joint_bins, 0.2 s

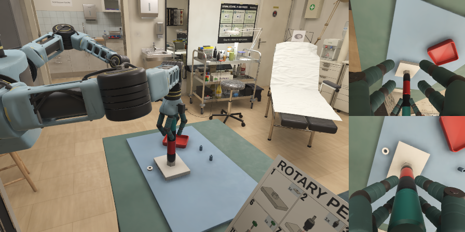R joints 101 31 -102 84 -80 85 -149, 530 -131 1027, 0 0 -100, 94 35 0, 22, tips 19 -19 131, 19 19 131, -19 19 131, -19 -19 131. L joints 121 48 -127 112 -61 44 61, 469 99 1034, 12 -48 -87, 97 25 -1, 36, tips 19 26 131, 19 -26 131, -19 -26 131, -19 26 131. Torso joints 741. Base. Camera 221 -753 1407, 41 81 -41, 89 -45 2

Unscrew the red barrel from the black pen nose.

128 128 128 128 128 128 139 54 128 128 128 128 128 128 128 128 128 128 128 128 128 128 128 128 128 128 128 83 128 128 128 128 128 128 128 128 128 128 128 128 128 128 128 128
